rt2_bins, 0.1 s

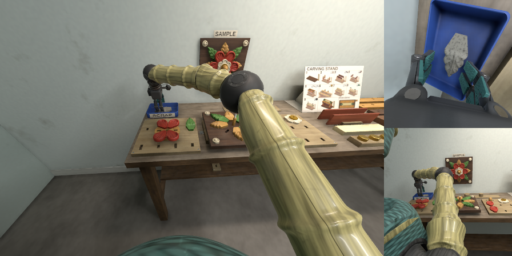R 803 453 18, 32 12 -94, -88 -33 -34, 68. Camera 133 26 405, 76 24 -60, 30 -96 0

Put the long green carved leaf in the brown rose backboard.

0 126 122 136 129 130 121 101
